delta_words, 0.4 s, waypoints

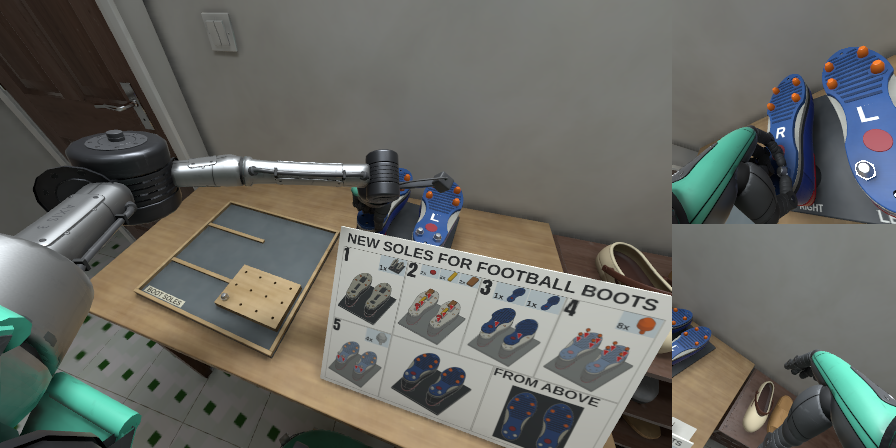R 463 3 208, 0 100 0, 34 0 94, 96, tips 15 -12 123, 21 106 124, 4 106 125, -13 107 122, -28 104 102. L 77 422 429, 0 100 0, -1 0 -100, 4, tips 18 -33 106, 20 -60 108, 7 -44 72, -10 -40 64, -21 -39 58. Base. Head 20 39. Camera 554, -3 71 71, 100 4 0

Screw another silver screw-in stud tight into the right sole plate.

R right 1 L right 1 down 1 near 1 cw 47 close 4t502480488i503520487m500500496r500500497l500499496 B500500500
